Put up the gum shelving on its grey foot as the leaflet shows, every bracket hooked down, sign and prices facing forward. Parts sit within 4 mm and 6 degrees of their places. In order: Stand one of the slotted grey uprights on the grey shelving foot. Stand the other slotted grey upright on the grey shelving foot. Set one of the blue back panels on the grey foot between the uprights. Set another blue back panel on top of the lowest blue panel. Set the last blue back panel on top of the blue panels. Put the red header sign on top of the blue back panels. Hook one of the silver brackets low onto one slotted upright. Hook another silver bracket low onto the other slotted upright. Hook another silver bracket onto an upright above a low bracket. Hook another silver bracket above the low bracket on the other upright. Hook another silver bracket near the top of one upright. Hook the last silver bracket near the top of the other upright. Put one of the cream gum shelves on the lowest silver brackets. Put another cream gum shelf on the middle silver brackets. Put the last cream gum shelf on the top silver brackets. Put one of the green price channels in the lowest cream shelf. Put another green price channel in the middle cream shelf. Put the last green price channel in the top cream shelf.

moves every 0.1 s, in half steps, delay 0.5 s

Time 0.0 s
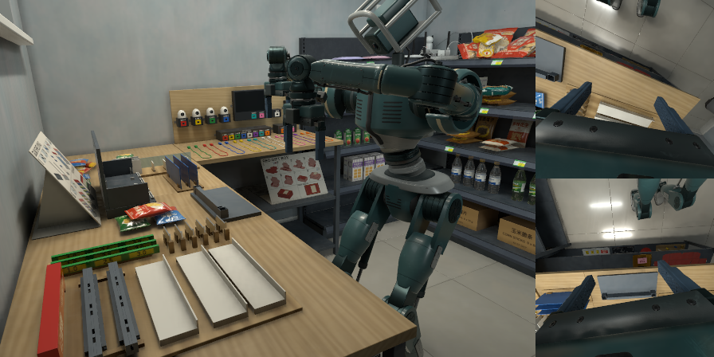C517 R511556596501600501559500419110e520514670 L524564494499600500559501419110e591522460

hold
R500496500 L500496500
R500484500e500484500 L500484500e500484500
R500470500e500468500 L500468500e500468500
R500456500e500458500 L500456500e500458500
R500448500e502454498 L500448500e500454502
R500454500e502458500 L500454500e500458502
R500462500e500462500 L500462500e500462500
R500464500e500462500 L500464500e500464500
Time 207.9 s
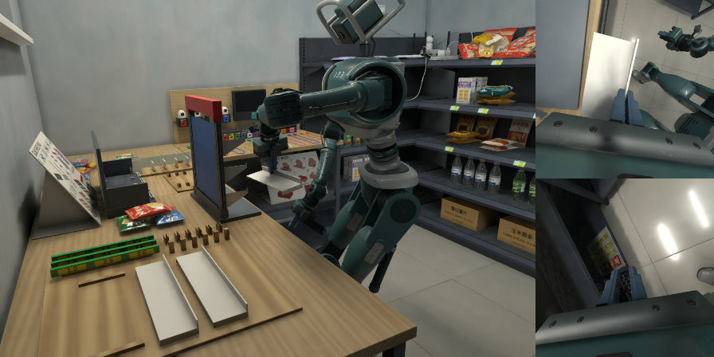C517 R524689659448584516586550514017e574586693 L499598579501596529588486546002e509535489

hold
L494498498499500502500
hold
L494498498
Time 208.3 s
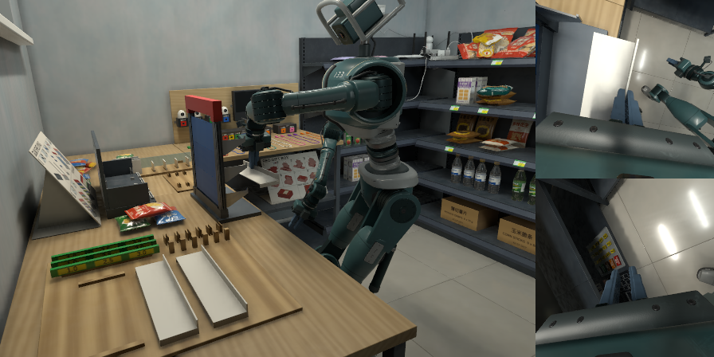C517 R524689659448584516586550514017e574586693 L482597595486595526588500547002e502534507

L483492495503500497500
L467486490506500495500
L451490481
L442496472501500498500
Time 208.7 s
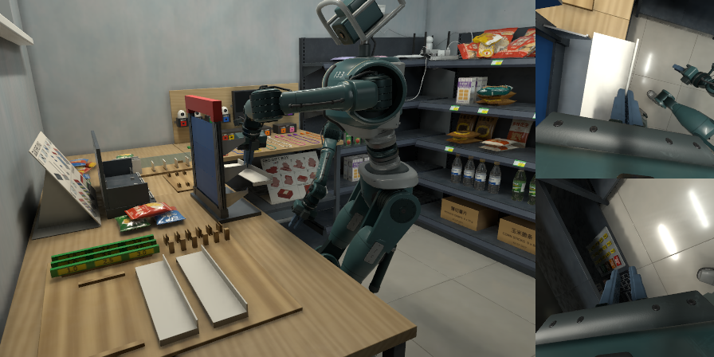C517 R524689659448584516586550514017e574586693 L480597596483595525588503547002e502534509

L436500468
L438502469
L449508474498500499500
L462514480496500499500
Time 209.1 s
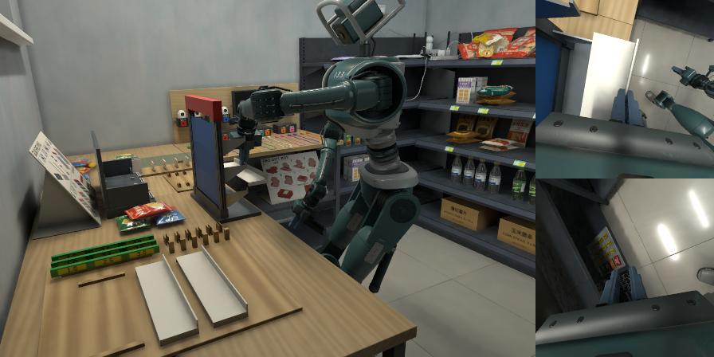C517 R524689659448584516586550514017e574586693 L473595594485595528588500547002e502534507

L480514490
L493512496496500499500
L501508498
L501506496
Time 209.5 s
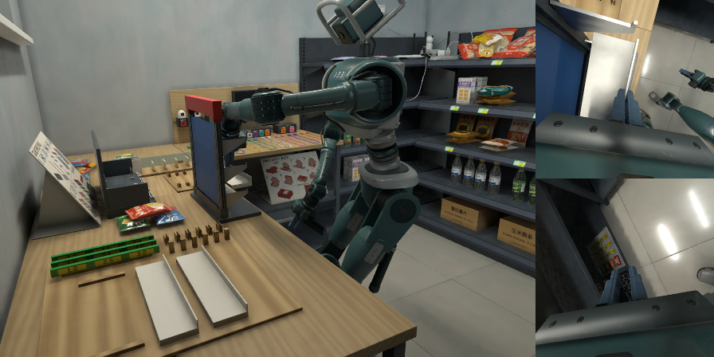C517 R524689659448584516586550514017e574586693 L460596588486595528588499547002e503536506

L502504494
L502500492e499490496
L502500494499500502500e502492492
L501502498501500502500e502500494
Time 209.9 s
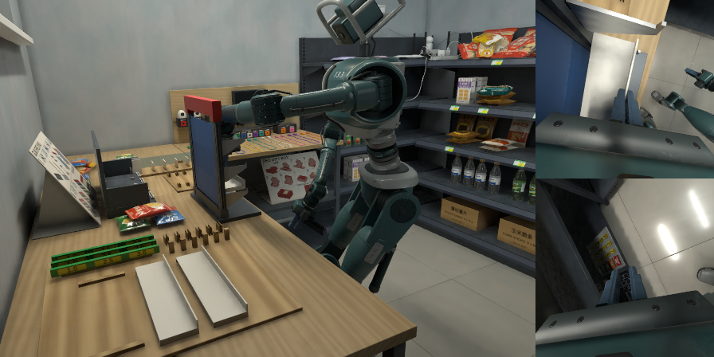C517 R524689659448584516586550514017e574586693 L458599587487596526589499547002e502537508

L501504498503500503500
L501506498503500503500
L500510500501500504500
L501514502498500506500
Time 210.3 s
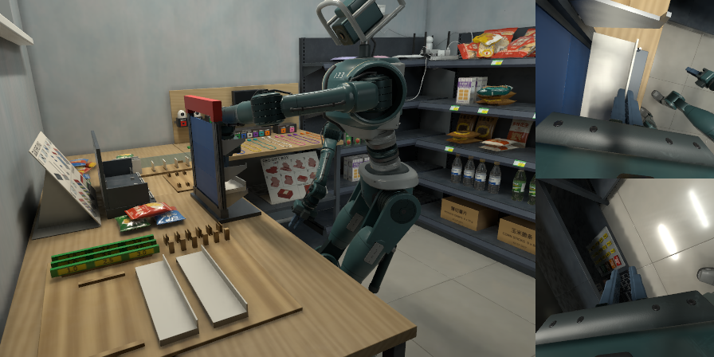C517 R524690659448584516586550514017e574586694 L458599586487596526589500547002e502536507

L501510502
L500506500499500502500
L500504500
hold
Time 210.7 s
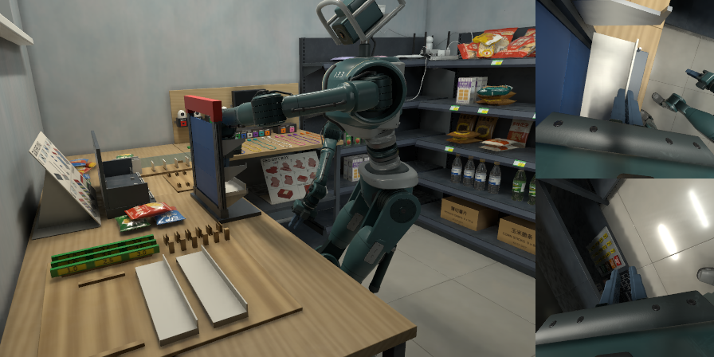C517 R524689659448584516586550514017e574586693 L458601586484594529588501547002e503537505

L500504500500500500513
hold
hold
L496502499
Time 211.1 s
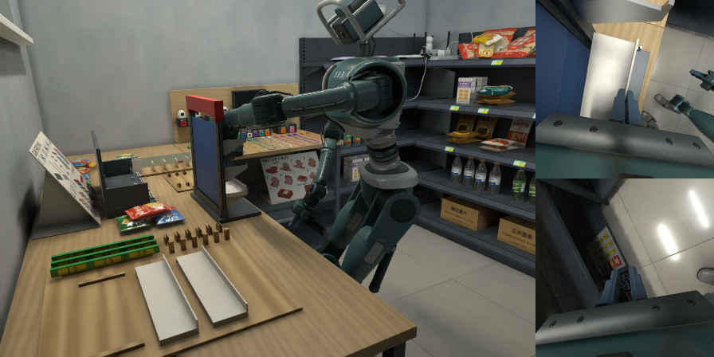C517 R524689659448584516586550514017e574586693 L459602586482594527588503547002e503537505

hold
hold
hold
L500470500
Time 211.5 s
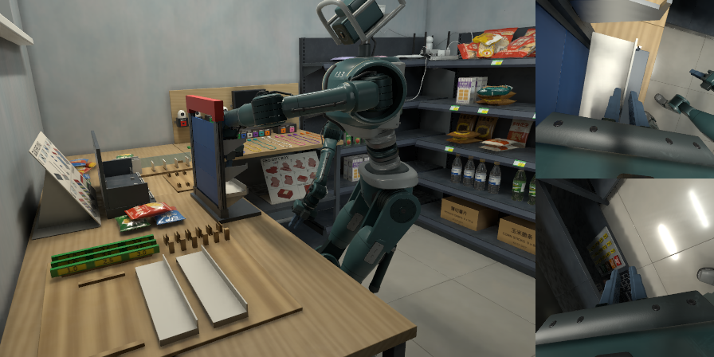C517 R524689659448584516586550514017e574586693 L459602586482594527588504547015e503537505

L503442503
L525448516
L553476524501500498500
L580490513503504497500
L597490491504508495500
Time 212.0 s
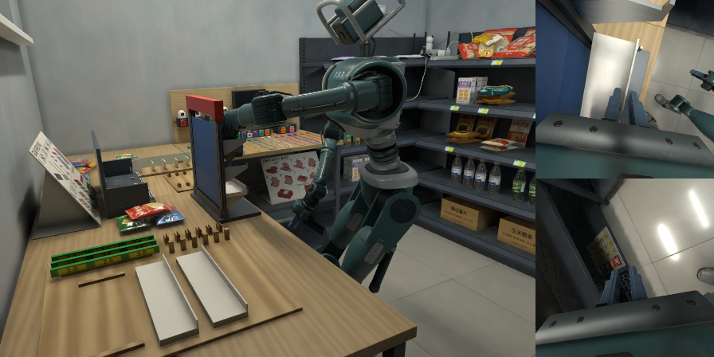C517 R524689659448584516586550514017e574586693 L459602586482595527588503547015e503536505

L607490463506512493500
L611490443507514492500e537496417
L607492430506514493500e549494406
L599492421506512495500e560494403
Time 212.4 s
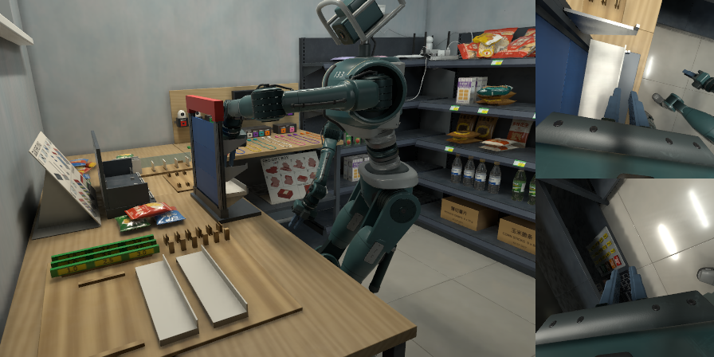C517 R524690659448584516586550514017e574586693 L466593589483594528589503546015e503532503

L586494409506510495500e576496398
L562494396505506497500
L530500384502500499500
L501504377500496500500
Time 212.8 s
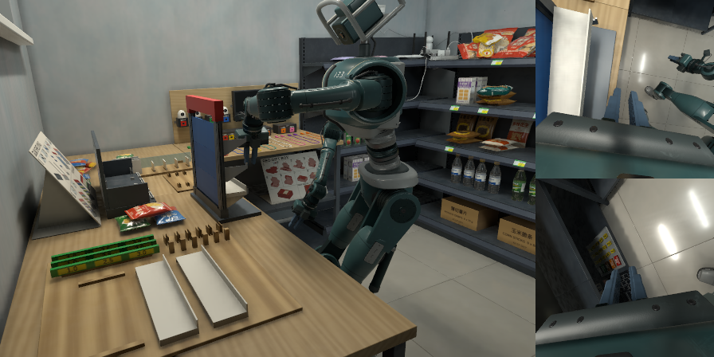C517 R524689659448584516586550514017e574586693 L486591582488594532592498540015e508532491

L476510376496494499500
L461514378496492499500
L454518382494492498500
L451524383492494498500e547496481
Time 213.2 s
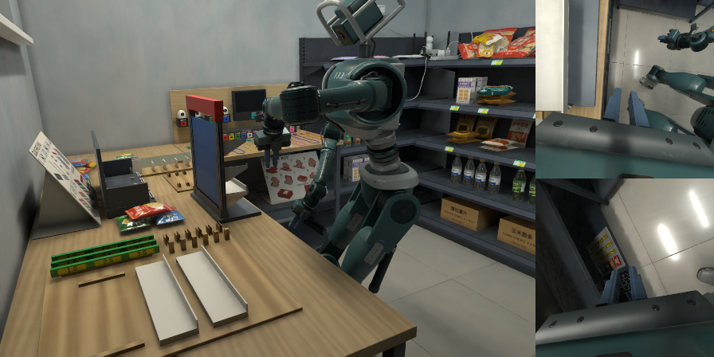C517 R524689659448584516586550514017e574586694 L504589559492593537594495533015e530531464

L449526385492496498500e533498489
L449528385494496498500e521500494
L451530385495496496500
L451530385495498496500
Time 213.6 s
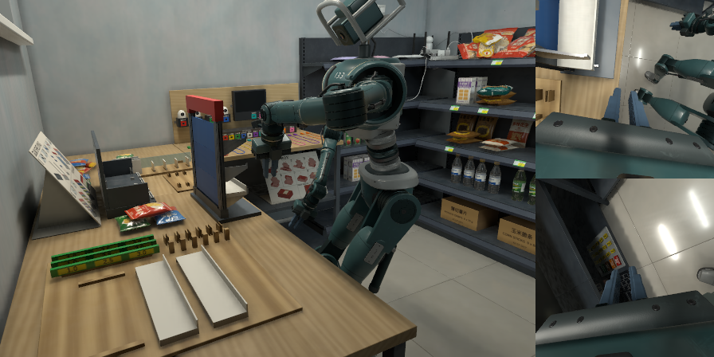C517 R524689659448584516586550514017e574586694 L498592533490593535592496538015e549532453

L452530388
L452530388496498499500
L455530386
L455530386498496501500
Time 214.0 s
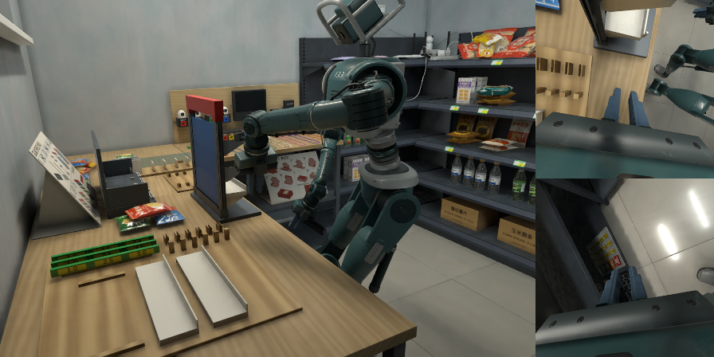C517 R524689659448584516586550514017e574586693 L487597508491595530591496542015e554532451

L458532383499496504500
L459530386498496506500e464512516
L465526400498496508500e466514517
L473518423498496508500e468514516
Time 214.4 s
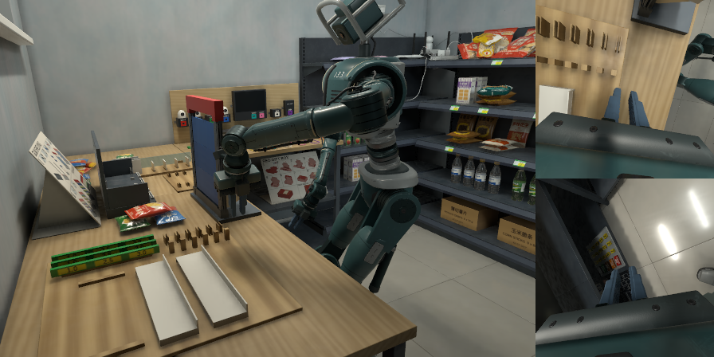C517 R524689659448584516586550514017e574586693 L476604484492596528590495543015e551534453

L486510456
hold
L498500499499500502500
hold
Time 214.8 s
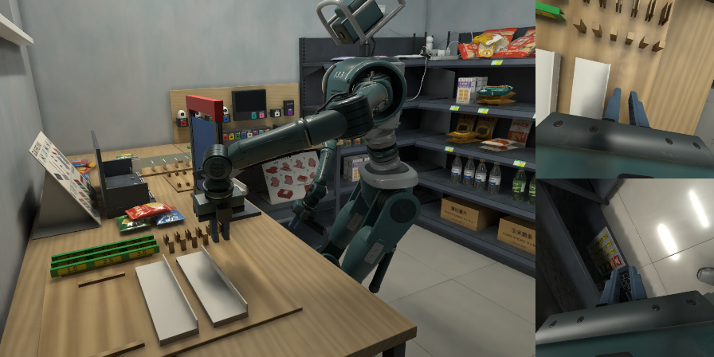C517 R524689659448584516586550514017e574586694 L467610460489595528589497545015e544537456

hold
L506514502502500501500
L511528503
L510534503502500501500
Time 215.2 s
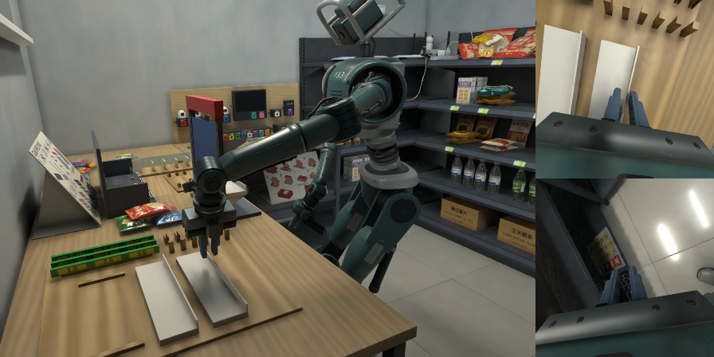C517 R524689659448584516586550514017e574586694 L465612452486595528589499546015e541538457

L504532501
L501520502
hold
L500502500499500502485
